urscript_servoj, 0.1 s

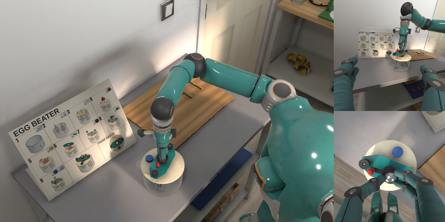R joints 103 58 -66 98 -81 98 -18, 487 -143 164, 0 0 -100, -12 -99 0, 17, tips 0 -17 145, 12 18 147, -12 17 146. L joints 24 41 18 117 -69 66 -135, 453 196 199, 36 -93 -7, -93 -37 0, 126, tips 0 75 145, 12 -74 147, -12 -74 147. Torso joints 450. Base. Camera 574 609 1170, -9 -69 -72, -99 14 0
servoj([1.8050, 1.0089, -1.1447, 1.7186, -1.4087, 1.7158, -0.3220]) # right
rq_move(220) # right
set_thumb([0.000, -0.017, 0.145]) # right
set_index([0.012, 0.018, 0.147]) # right
set_middle([-0.012, 0.017, 0.146]) # right
servoj([0.4229, 0.7127, 0.3068, 2.0375, -1.2094, 1.1552, -2.3600]) # left
rq_move(0) # left
set_thumb([0.000, 0.075, 0.145]) # left
set_index([0.012, -0.074, 0.147]) # left
set_middle([-0.012, -0.074, 0.147]) # left
set_torso([0.450])
set_base([0.000, 0.000, 0.0000])

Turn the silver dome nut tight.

servoj([1.8144, 1.0161, -1.1602, 1.7142, -1.4002, 1.6983, 0.1832]) # right
rq_move(249) # right
set_thumb([0.000, -0.008, 0.142]) # right
set_index([0.012, 0.010, 0.144]) # right
set_middle([-0.012, 0.010, 0.144]) # right
